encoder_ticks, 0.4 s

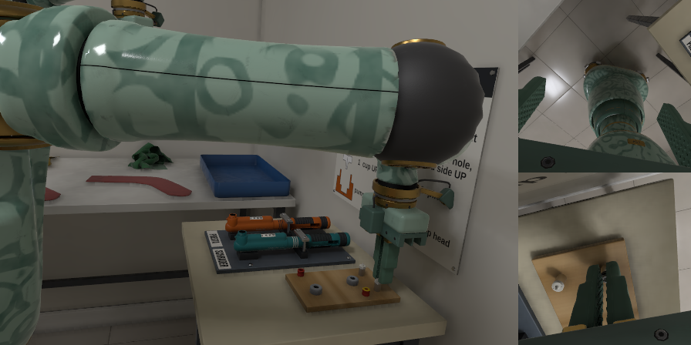R joints 102 58 -105 84 -114 90 -146, 543 -393 40, 1 1 -100, -56 -83 -1, 6. L joints 137 40 -98 105 163 -122 107, 439 174 320, 0 0 -100, 0 -100 0, 110. Torso joints 263. Base. Camera -16 -592 330, 74 63 -24, 65 -75 6
3209,2707,849,3008,748,3069,384,6,3611,2503,935,3239,3902,663,3266,110,263,0,0,2048

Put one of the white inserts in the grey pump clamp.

3233,2706,851,3034,741,3097,399,7,3611,2503,935,3239,3902,663,3266,110,263,0,0,2048
